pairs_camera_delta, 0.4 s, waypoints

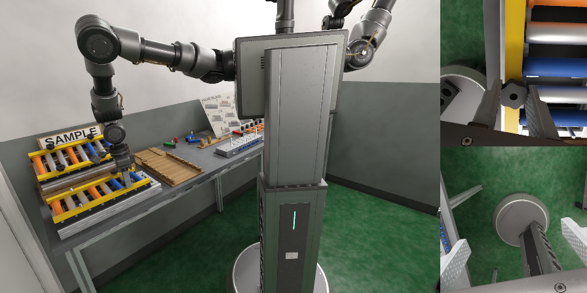R 518 -361 1065, 7 92 38, 78 18 -60, 110. L -362 140 860, 7 92 38, -53 -28 80, 29. Base. Camera 525, -7 -92 -38

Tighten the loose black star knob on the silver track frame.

R: position x=+1 y=+0 z=+0 | L: position x=+1 y=+0 z=+0 rotation rx=+3.8 ry=+50.7 rz=+20.6 grip=-29 | base forward=+0 left=+0 turn_left=+0.0
